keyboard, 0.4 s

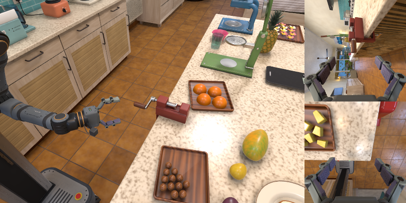R -191 546 -81, 0 100 0, -41 0 -91, 106. L -144 582 535, 89 14 42, -8 98 -16, 106. Camera 651, -1 70 71, 100 1 0

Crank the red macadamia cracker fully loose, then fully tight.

esc
